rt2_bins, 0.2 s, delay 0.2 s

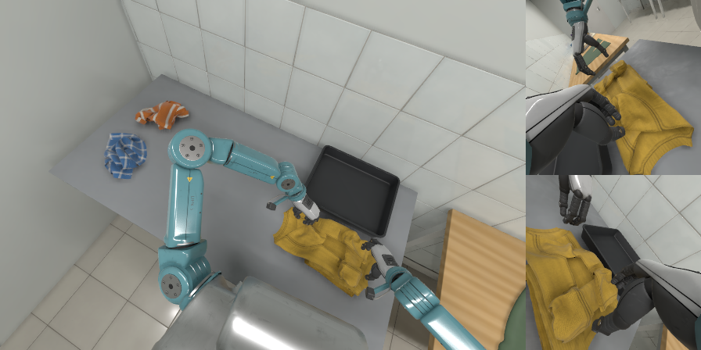R 500 -133 907, 0 0 -100, 84 54 1, 75, tips 15 2 125, 21 92 125, 4 92 125. L 489 111 888, 1 0 -100, -21 98 0, 13, tips 15 -33 124, 21 -60 125, 4 -61 126. Base. Camera 158 97 1692, 41 25 -88, 63 -77 7

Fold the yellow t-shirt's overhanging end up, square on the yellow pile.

0 130 128 121 128 128 109 56 128 128 128 128 128 128 128 128 128 125 134 115 128 128 128 221 128 128 128 128 128 128 128 128 128 128 128 128
